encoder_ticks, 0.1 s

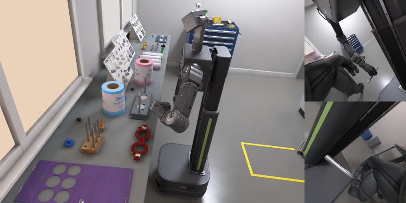R joints 1 49 -85 100 46 -17 -65, 90 -122 579, 13 6 -99, -34 94 1, 3, tips 14 27 90, 15 47 92, 5 38 54, -9 35 48, -18 34 44. L joints 23 68 -70 133 101 -45 -66, 188 102 836, -24 -28 -93, 21 92 -34, 26, tips 13 -21 104, 20 -59 105, 5 -59 105, -8 -34 55, -18 -33 50. Torso joints 723. Base. Camera 191 1368 1735, 7 -83 -55, -99 -12 5
2065,2609,1085,3181,2575,1854,1312,3,14,27,90,15,47,92,5,38,54,-9,35,48,-18,34,44,2313,2820,1255,3565,3199,1535,1302,26,13,-21,104,20,-59,105,5,-59,105,-8,-34,55,-18,-33,50,723,0,0,2048

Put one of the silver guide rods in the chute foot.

2190,2653,968,3264,2693,1845,1192,1,15,32,88,16,42,90,5,38,54,-9,36,48,-18,34,44,2440,2803,1311,3579,3294,1449,1412,28,13,-18,104,20,-61,105,5,-61,105,-8,-34,56,-18,-32,51,724,0,0,2048
